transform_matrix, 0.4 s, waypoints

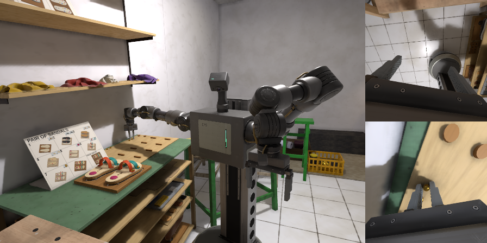R 58 -932 22, 0 0 -100, -82 57 0, 18. L 456 439 191, 0 0 -100, 0 -100 0, 110. Base. Camera 1094 709 568, -70 -68 -22, -69 72 -5
right matrix: -0.568 -0.823 -0.002 0.058 -0.823 0.568 0.000 -0.932 0.001 0.002 -1.000 0.022; gripper: 0.018
left matrix: 1.000 0.001 0.000 0.456 0.001 -1.000 0.000 0.439 0.000 0.000 -1.000 0.191; gripper: 0.110
base: 0.000 0.000 0.000

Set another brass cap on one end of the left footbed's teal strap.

right matrix: -0.567 -0.824 -0.002 0.058 -0.824 0.567 -0.004 -0.932 0.005 -0.001 -1.000 0.021; gripper: 0.000
left matrix: 1.000 0.001 0.000 0.455 0.001 -1.000 0.000 0.439 0.000 0.000 -1.000 0.191
